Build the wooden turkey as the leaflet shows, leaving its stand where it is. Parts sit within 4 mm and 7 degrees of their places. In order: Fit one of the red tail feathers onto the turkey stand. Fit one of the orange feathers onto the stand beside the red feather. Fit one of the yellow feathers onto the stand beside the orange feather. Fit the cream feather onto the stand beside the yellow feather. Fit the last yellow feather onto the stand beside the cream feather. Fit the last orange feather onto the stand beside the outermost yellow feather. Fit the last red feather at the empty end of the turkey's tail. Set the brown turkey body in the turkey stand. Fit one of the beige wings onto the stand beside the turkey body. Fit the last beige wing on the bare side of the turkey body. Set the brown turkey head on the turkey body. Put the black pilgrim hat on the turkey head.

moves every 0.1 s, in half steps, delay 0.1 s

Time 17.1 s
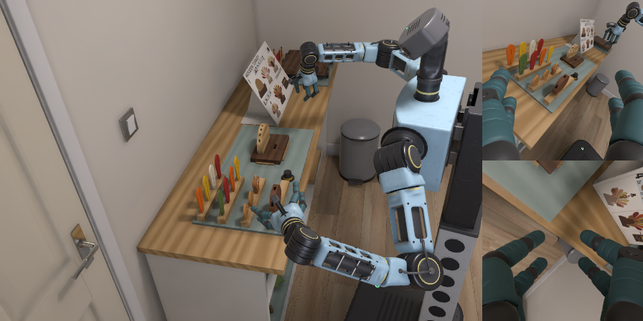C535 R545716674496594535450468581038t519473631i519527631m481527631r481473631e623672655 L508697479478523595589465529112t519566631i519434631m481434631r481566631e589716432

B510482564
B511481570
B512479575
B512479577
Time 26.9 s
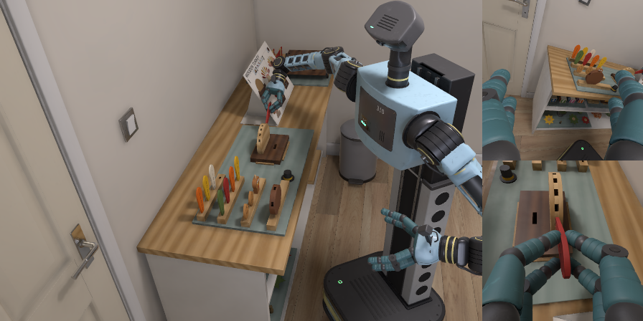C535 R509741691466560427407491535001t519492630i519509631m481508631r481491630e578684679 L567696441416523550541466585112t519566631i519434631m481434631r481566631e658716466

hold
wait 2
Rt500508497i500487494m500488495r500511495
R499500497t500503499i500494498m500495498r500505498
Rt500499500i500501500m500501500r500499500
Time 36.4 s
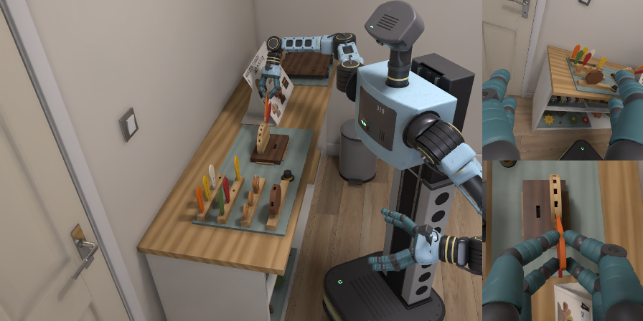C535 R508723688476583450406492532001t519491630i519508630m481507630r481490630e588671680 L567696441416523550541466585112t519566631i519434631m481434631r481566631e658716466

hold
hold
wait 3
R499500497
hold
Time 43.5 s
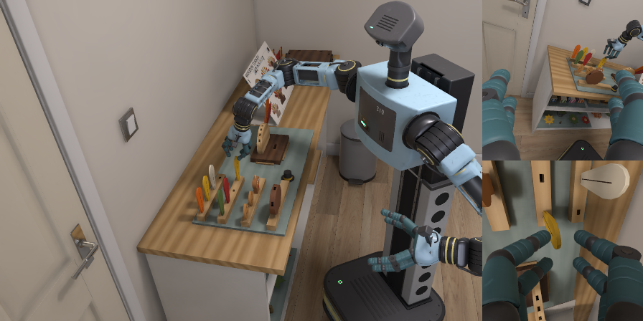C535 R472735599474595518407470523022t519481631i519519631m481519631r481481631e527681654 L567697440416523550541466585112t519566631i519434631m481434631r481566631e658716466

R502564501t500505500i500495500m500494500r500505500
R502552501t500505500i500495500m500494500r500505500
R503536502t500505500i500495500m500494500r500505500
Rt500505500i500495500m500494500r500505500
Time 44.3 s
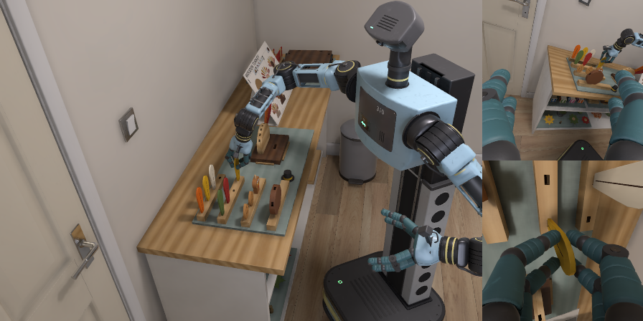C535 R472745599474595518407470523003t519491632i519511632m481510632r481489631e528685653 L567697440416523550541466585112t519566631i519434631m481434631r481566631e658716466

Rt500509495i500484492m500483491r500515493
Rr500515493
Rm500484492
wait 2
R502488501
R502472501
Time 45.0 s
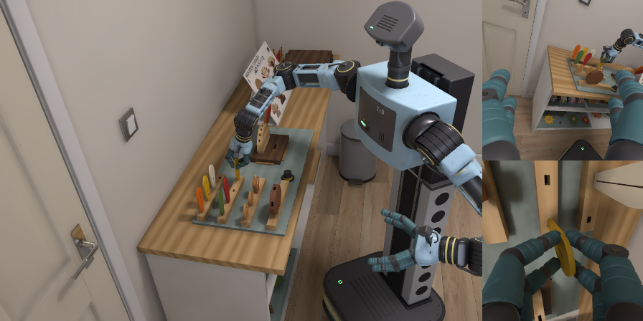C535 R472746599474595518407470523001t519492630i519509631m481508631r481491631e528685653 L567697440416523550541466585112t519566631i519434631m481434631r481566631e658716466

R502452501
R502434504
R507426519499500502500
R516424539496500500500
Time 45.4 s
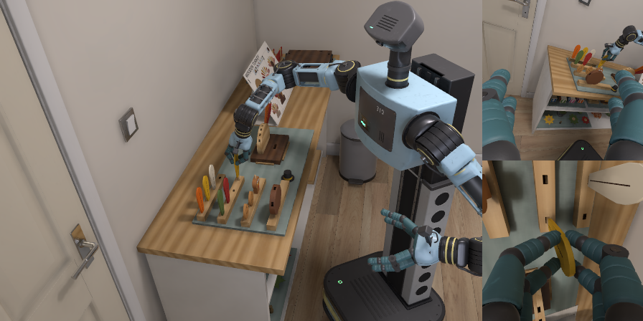C535 R472740599474595518407470523001t519492630i519509631m481508631r481491631e528683654 L567697440416523550541466585112t519566631i519434631m481434631r481566631e658716466

R528428568492500497500
R539434591489498495500
R546440610484498495500
R551446618483498494500
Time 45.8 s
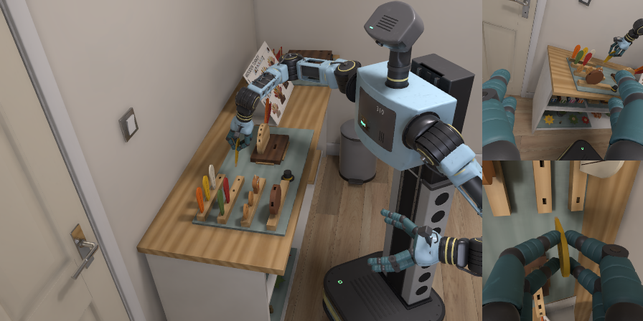C535 R475728608474596514407471524001t519492630i519509631m481508631r481491631e534678662 L567697440416523550541465584112t519566631i519434631m481434631r481566631e658716466

R551450620481498493500
R552454623481498493500
R554456624481498493500e626464547
R553458626480498494500
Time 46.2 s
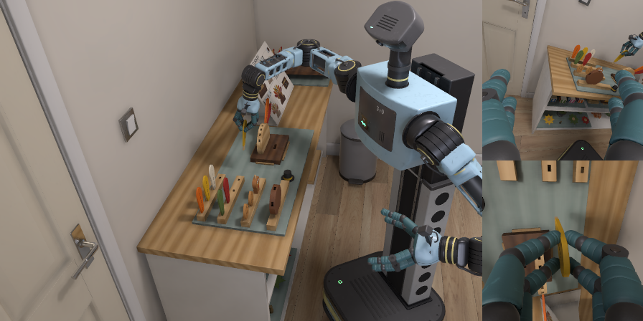C535 R483720627477597504406477525001t519492630i519509631m481508631r481491631e553670675 L567697440416523550541466584112t519566631i519434631m481434631r481566631e658716466

R554460624478498493500
R554462624478498493500
R553468626481498493500
R553474626483500494500e579498503
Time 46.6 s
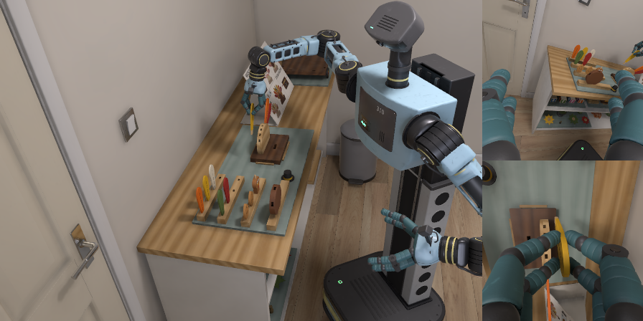C535 R492713646481598492405483526001t519492630i519509631m481508631r481491631e573666679 L567696440416523550541466585112t519566631i519434631m481434631r481566631e658716466

R553490622484500495500
R552504616486500496500
R542522591490498496500
R530530562495498497500
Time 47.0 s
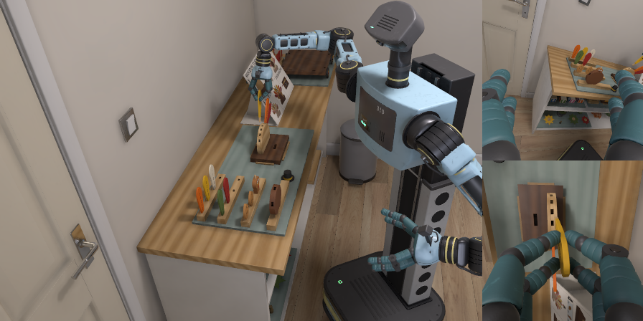C535 R500711666483597482404489527001t519492630i519509631m481508631r481491631e585665680 L567696440416523550541466585112t519566631i519434631m481434631r481566631e658716466

R517526532
hold
R504506505
hold
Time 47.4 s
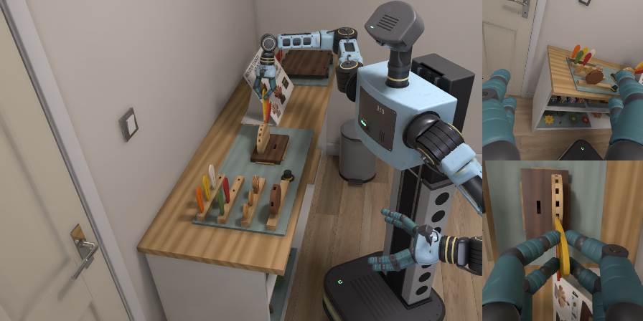C535 R504715674485597479404491526001t519492630i519509631m481508631r481491631e588665679 L567696440416523550541466585112t519566631i519434631m481434631r481566631e658716466

hold
hold
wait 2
R499500497
Ri500486493m500486493
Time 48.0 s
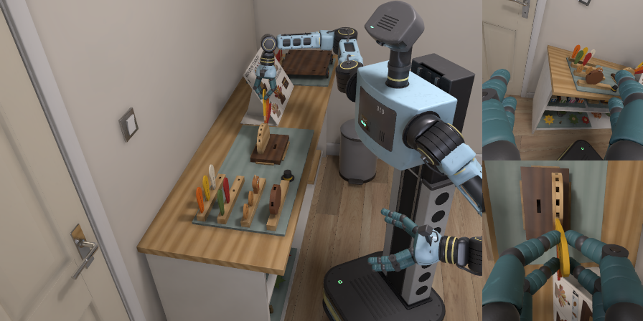C535 R504715674485597480404491527001t519492630i519509631m481508631r481491631e588665679 L567696440416523550541466585112t519566631i519434631m481434631r481566631e658716466

hold
hold
hold
R501502498498502503500
R500508496497504505500
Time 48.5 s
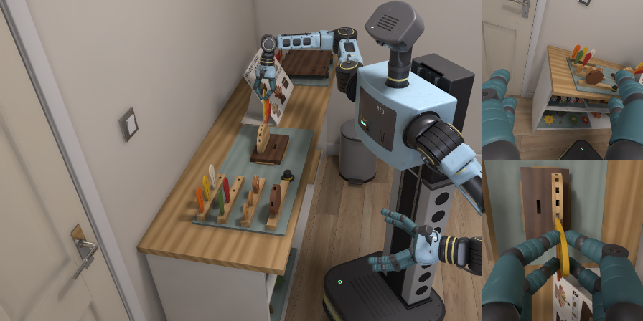C535 R504715674485597480404491526001t519492630i519509630m481508631r481491631e588665679 L567696440416523550541466585112t519566631i519434631m481434631r481566631e658716466

R502512494498504506500
R500514493
R499512494
R499512494499500502500
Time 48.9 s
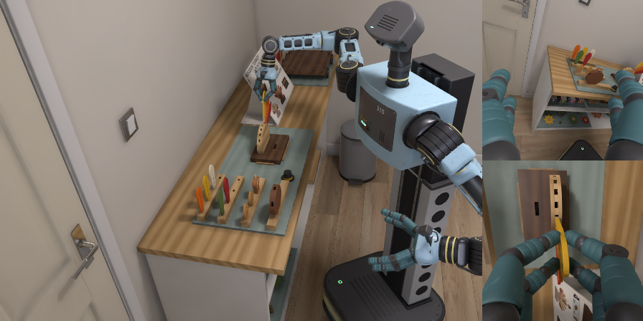C535 R504717673482596479405488528001t519492630i519509630m481508631r481491631e589666679 L567696440416523550541466585112t519566631i519434631m481434631r481566631e658716466

R499514494
R500514496
R500514496
R499514494
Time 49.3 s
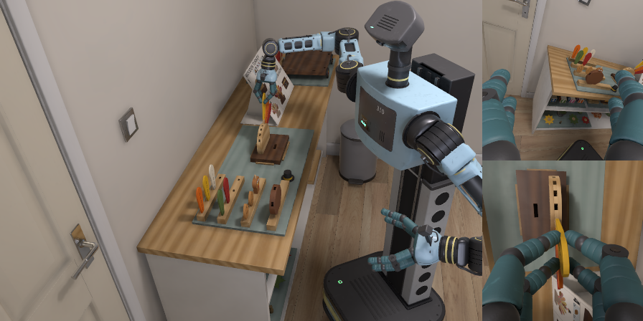C535 R503719672481596479405488528001t519492630i519509630m481508631r481491631e590666679 L567696440416523550541466585112t519566631i519434631m481434631r481566631e658716466

R499514494
R500514493
R500514493
R500514493
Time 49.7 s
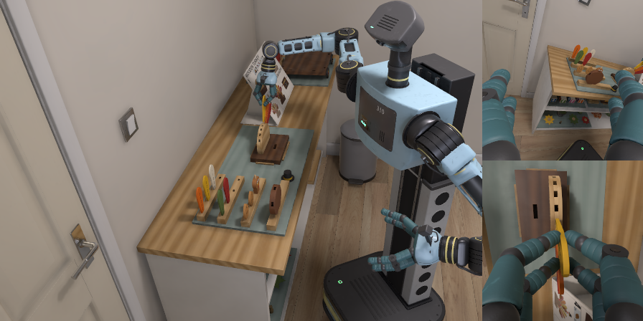C535 R503721672481596479405488528001t519492630i519509630m481508631r481491631e589666679 L567696440416523550541466585112t519566631i519434631m481434631r481566631e658716466

R499512494
hold
hold
R501504498
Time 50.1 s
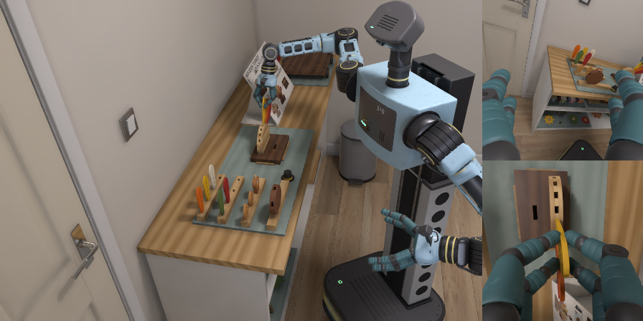C535 R503723671481596479405488528001t519492630i519509630m481508631r481491631e589666679 L567696440416523550541466585112t519566631i519434631m481434631r481566631e658716466

Rm500486494r500515492
hold
hold
Rt500504498i500493497m500493497r500508497
R500502500t500499500i500499500m500499500r500500501
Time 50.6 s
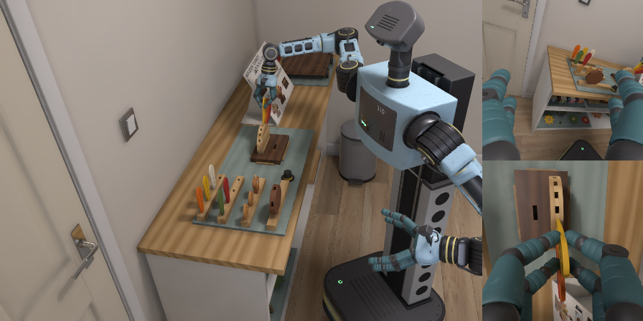C535 R503723671481596479405488528002t519491630i519509630m481509631r481491631e589666679 L567696440416523550541466585112t519566631i519434631m481434631r481566631e658716466

R500500500t500498500i500502500m500502500r500497500
Rt500496500i500504500m500504500r500496500
R500496500t500489500i500511500m500511499r500489500
R501492503t500489500i500511500m500512499r500489500
R503482507i500508500m500509500r500492500
R504468509t500497500r500497500
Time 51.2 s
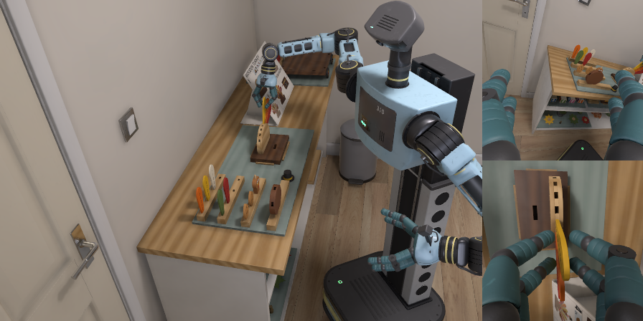C535 R503723671481596479405488528019t519482631i519517631m481517631r481482631e589666679 L567696440416523550541466585112t519566631i519434631m481434631r481566631e658716466

R502444511502500501500
R499426509504502500500e497500501
R485420490506502502500
R469426463508502503500
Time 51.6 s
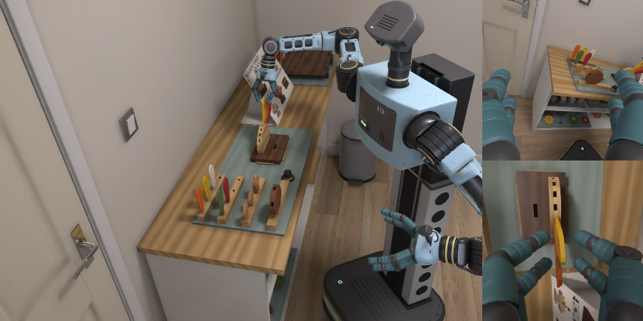C535 R503716673481596479405487528026t519479631i519521631m481521631r481479631e590665679 L567696440416523550541466585112t519566631i519434631m481434631r481566631e658716466

R451446428511500502500
R437470401512500503500
R429494384514500504500
R425510376514502504500
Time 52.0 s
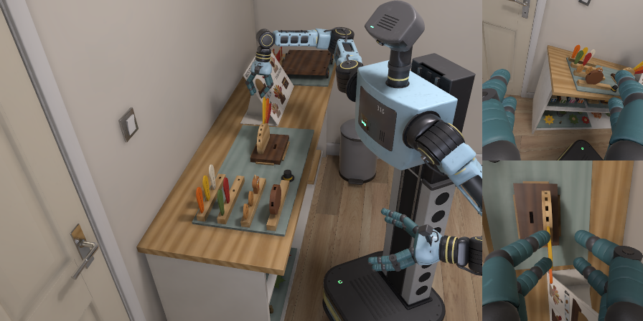C535 R497706664480597485405485528026t519479631i519521631m481521631r481479631e582665680 L567696440416523550541466585112t519566631i519434631m481434631r481566631e658716466

R426522375516502505500
R426530375516502505500
R426536377517500506500
R425540379516500508500
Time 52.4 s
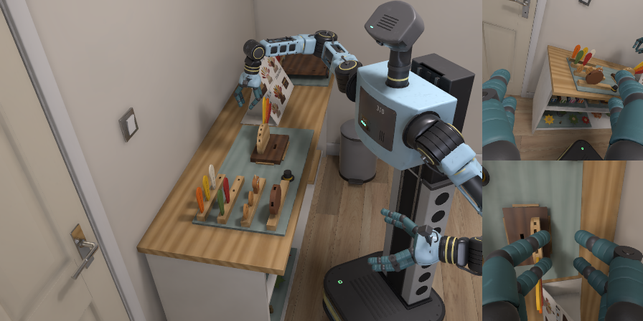C535 R484708644478597494406481528026t519479631i519521631m481521631r481479631e565666678 L567697440416523550541466585112t519566631i519434631m481434631r481566631e658716466

R424546381516500508500
R423550382516502508500
R425552383517502506500
R426552382516502505500e389534410
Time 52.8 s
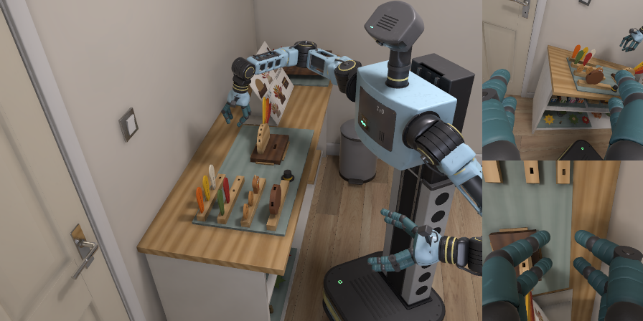C535 R472716625476597503407476526026t519479631i519521631m481521631r481479631e545673670 L567697440416523550541466585112t519566631i519434631m481434631r481566631e658716466

R428552383516502505500e396532398
R429552384515500507500
R430552387515500507500
R434550392513500506500
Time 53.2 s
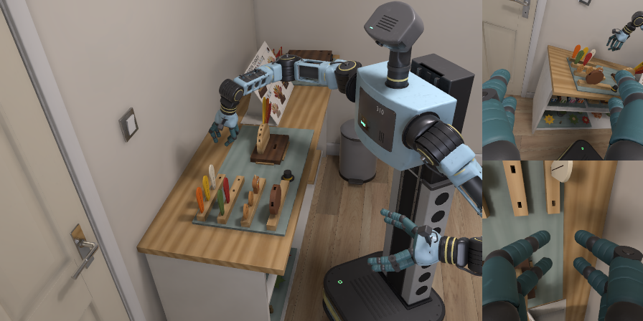C535 R459724606474596512407471525026t519479631i519521631m481521631r481479631e527678654 L567697440416523550541466585112t519566631i519434631m481434631r481566631e658716466

R445544408
R457536430507500504500
R474522459
R487512483
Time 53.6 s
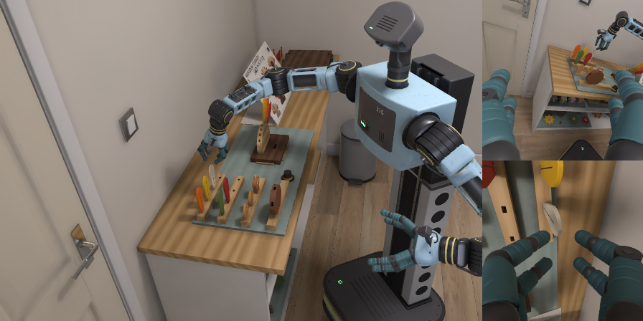C535 R450732590472594518408468523026t519479631i519521631m481521631r481479631e517682637 L567697440416523550541465585112t519566631i519434631m481434631r481566631e658716466

hold
hold
hold
hold
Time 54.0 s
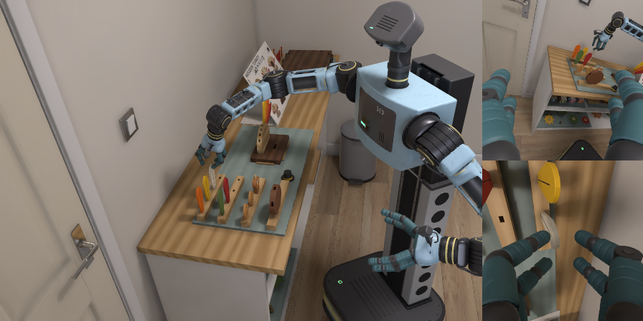C535 R448733588471594519408467523026t519479631i519521631m481521631r481479631e516683633 L567697440416523550541466585112t519566631i519434631m481434631r481566631e658716466

hold
hold
R504498505
hold
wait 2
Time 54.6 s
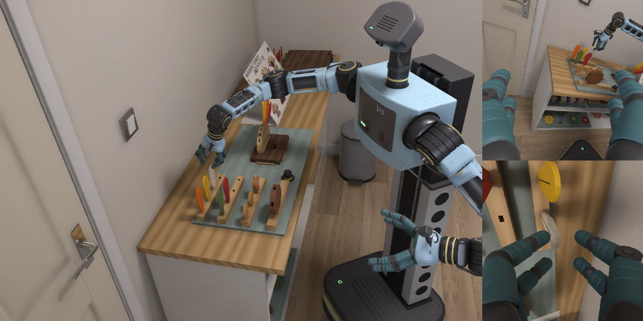C535 R448733588471594518408467523026t519479631i519521631m481521631r481479631e516683634 L567697440416523550541466585112t519566631i519434631m481434631r481566631e658716466

hold
R501520503t500504500i500496500m500495500r500505500
R501542503
R502560504
R503564502t500504500i500496500m500495500r500505500
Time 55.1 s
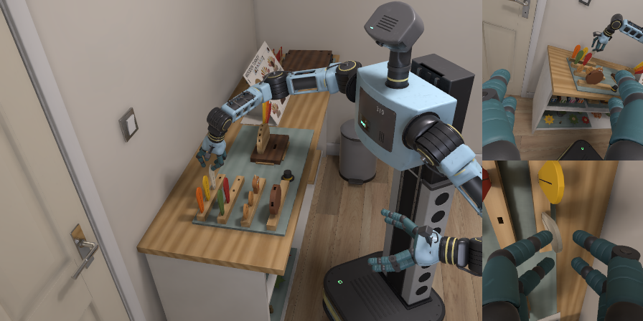C535 R448737588471594519408467523020t519482631i519518631m481518631r481483631e516684634 L567697440416523550541466585112t519566631i519434631m481434631r481566631e658716466

R503552502t500504500i500496500m500495500r500505500
R502534501i500496500m500495500
R502518501t500504500i500496500m500495500r500505500
Rt500504500i500496500m500495500r500505500
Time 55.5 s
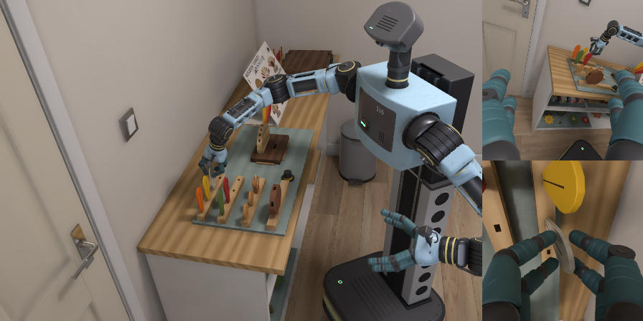C535 R448745589471594519408467523012t519486631i519514631m481512631r481487631e517688633 L567697440416523550541466585112t519566631i519434631m481434631r481566631e658716466

Ri500496500m500495500r500505500
Rt500504500i500496500m500500499r500499500
Rt500504501i500496501m500500499r500499500
Rt500501499i500498499m500495498r500504498
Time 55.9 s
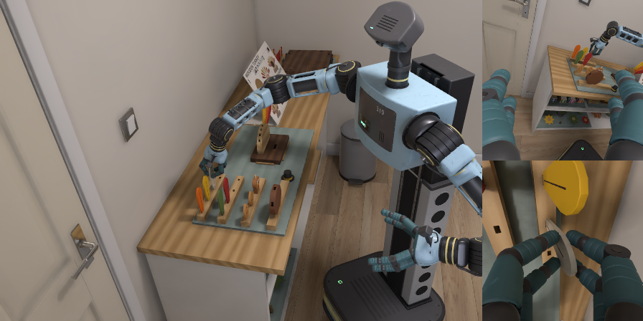C535 R448746588471594519408467523005t519490631i519511631m481511631r481489631e517688633 L567697440416523550541466585112t519566631i519434631m481434631r481566631e658716466

Rt500503498i500492496m500489496r500511496
Rt500507496i500486493m500484494r500517493
Rt500509496i500485493m500484493r500517492
Rt500508496i500487494
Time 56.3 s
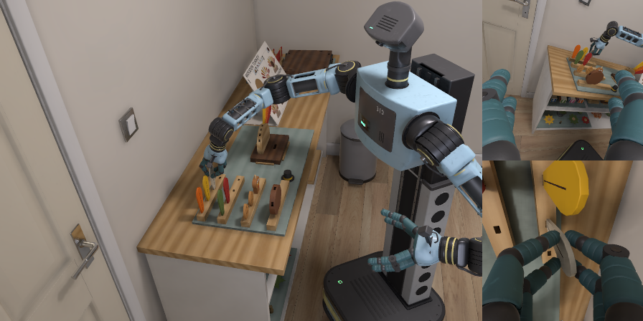C535 R448746588471594519408467523002t519491630i519509630m481509631r481491631e517688633 L567697440416523550541466585112t519566631i519434631m481434631r481566631e658716466

R501492503
R501482503500500500500
R501462503e496480502
R502442501
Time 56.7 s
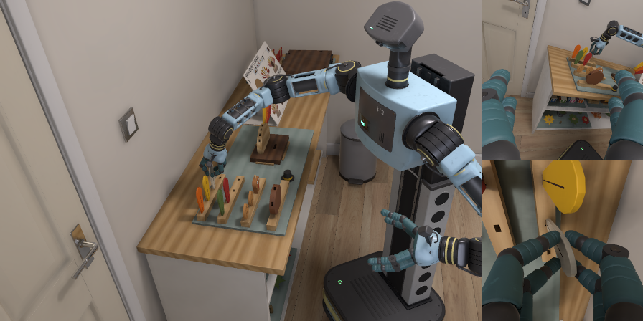C535 R448744588471594518408467523002t519491630i519509630m481509631r481491631e517688633 L567697440416523550541466585112t519566631i519434631m481434631r481566631e658716466

R508428510
R518422523499500497500
R535422549499500494500
R554428572498500492500
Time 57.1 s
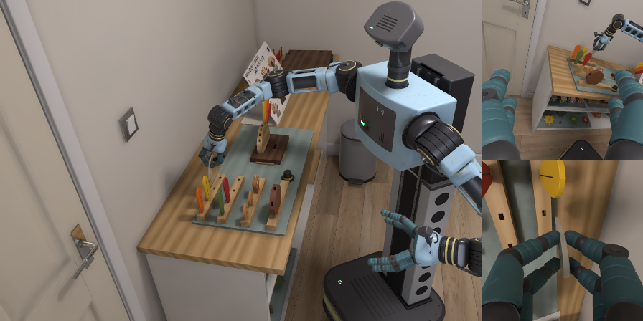C535 R449733590472594518408468523001t519491630i519509630m481509631r481491631e517683636 L567697440416523550541465584112t519566631i519434631m481434631r481566631e658716466

R567438592496502491500
R577448603498502489500
R581456611498502489500
R583462612497502486500
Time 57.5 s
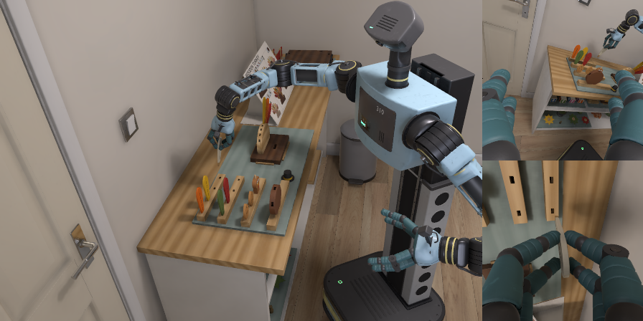C535 R460723604476596517407472524001t519491630i519509630m481509631r481491631e523680649 L567697440416523550541466584112t519566631i519434631m481434631r481566631e658716466

R584466613497502486500
R583466612497504486500
R583468615497504486500
R583470615498504485500
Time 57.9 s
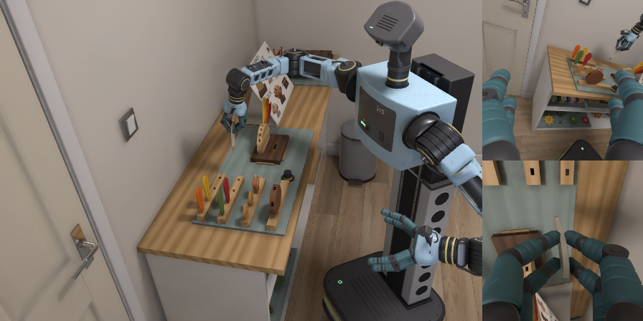C535 R473718622482597515406479525001t519491630i519509630m481509631r481491631e536675664 L567697440416523550541466584112t519566631i519434631m481434631r481566631e658716466

R584472613498502485500
R584472613497502486500
R584476613496502488500
R584480610498502489500e611474535
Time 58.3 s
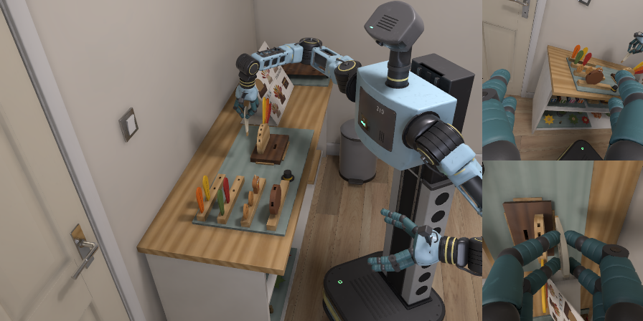C535 R486713640489598514405486527001t519491630i519509630m481509631r481491631e552670674 L567697440416523550541466584112t519566631i519434631m481434631r481566631e658716466

R577488599498502492500e601482524
R563498580498502492500
R543506556
hold
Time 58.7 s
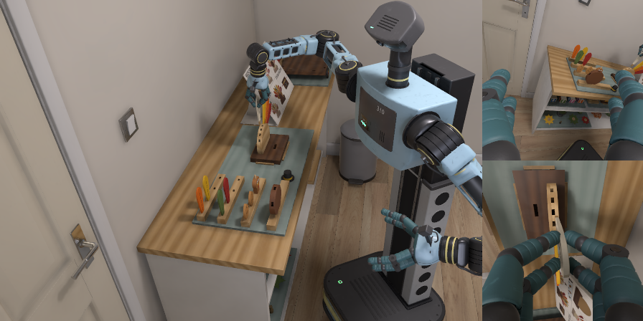C535 R498711656493599512404490528001t519491630i519509630m481508631r481491631e569666679 L567696440416523550541466585112t519566631i519434631m481434631r481566631e658716466

hold
hold
R502500501
hold
hold
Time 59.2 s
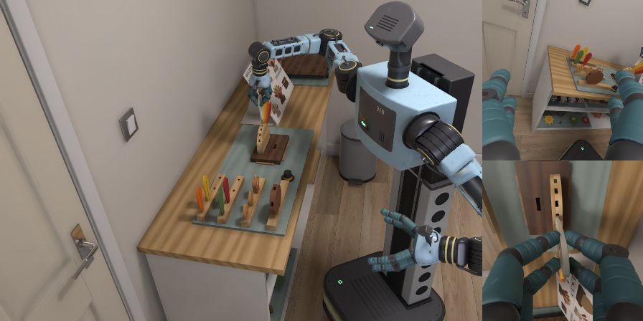C535 R499712658495599512404492528001t519491630i519509630m481508631r481491631e573666679 L567697440416523550541466585112t519566631i519434631m481434631r481566631e658716466

R503504499503498502500
R503508499504498505500
R503512499504496505500
R503514499
R501514498502498501500
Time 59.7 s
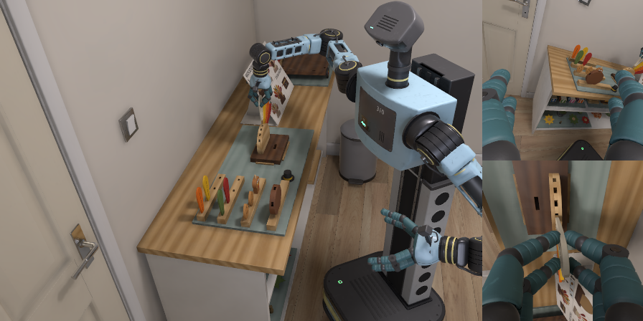C535 R499713658493599514404489527001t519491630i519509630m481508631r481491631e574665679 L567697440416523550541466585112t519566631i519434631m481434631r481566631e658716466

R500516500
R502516501
R502516501
R502514501
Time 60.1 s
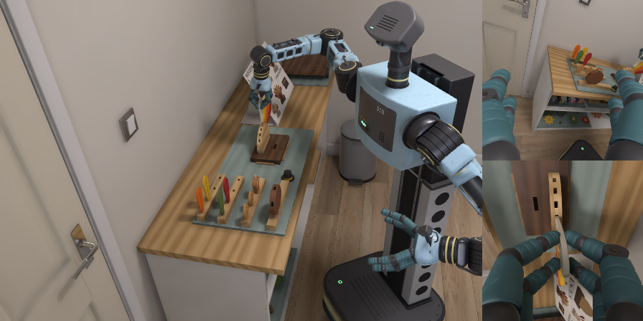C535 R499716658493599514404489526001t519491630i519509630m481508631r481491631e574665679 L567697440416523550541466585112t519566631i519434631m481434631r481566631e658716466

R502514501
R502514501
R501514498
R501514498
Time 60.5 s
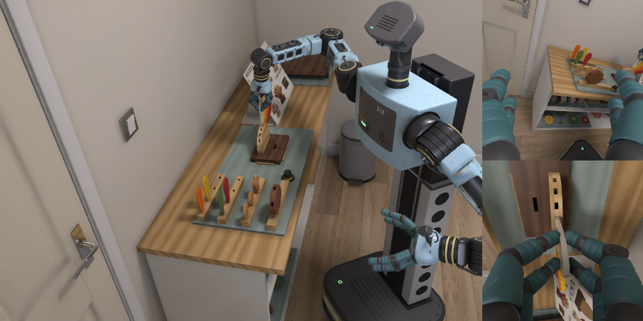C535 R499718658492599514404489526001t519491630i519508630m481508631r481491631e574665679 L567697440416523550541466585112t519566631i519434631m481434631r481566631e658716466

R501514498
R502514501
hold
hold
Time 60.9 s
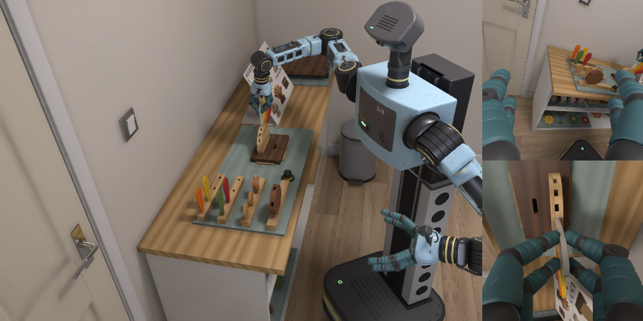C535 R499721658492599514404489526001t519491630i519508630m481508631r481491631e574665679 L567697440416523550541466585112t519566631i519434631m481434631r481566631e658716466

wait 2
Rt500505498i500491496m500490496r500511495
R500502500t500501500i500497499m500497499r500503499
R500500500t500499500i500501500m500501500r500499500
Rt500497500i500503500m500503500r500496500
R502496501t500494500i500506500m500506500r500493500
